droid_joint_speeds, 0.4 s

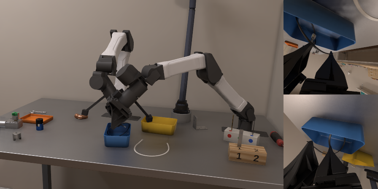R joints 3 -8 130 44 50 -111, 350 -208 68, 15 65 -75, -84 -32 -45, 0. L joints 53 50 53 34 81 -3, 407 -202 76, 29 -64 -71, 88 47 -7, 0. Camera 1321 158 434, -94 -26 -23, -28 96 3

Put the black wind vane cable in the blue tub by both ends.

[0.02, 0.03, 0.01, -0.06, 0.00, 0.03, 1.00, 0.00, 0.01, 0.00, -0.01, -0.01, -0.01, 1.00]
